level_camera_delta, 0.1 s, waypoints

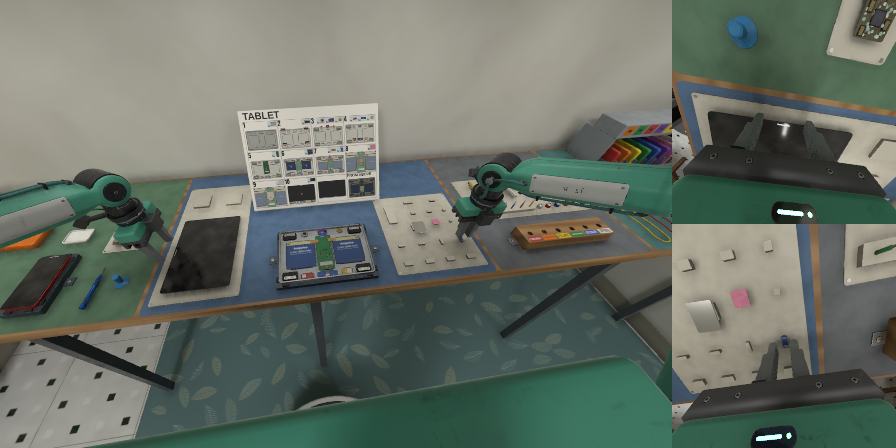R 367 544 464, 0 100 0, 99 0 14, 18. L -464 539 407, 8 100 1, -13 0 99, 60. Base. Camera 571, 0 74 68, 100 0 0

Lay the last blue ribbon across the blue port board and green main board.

R501502500500499500500 L499500500 B501500500
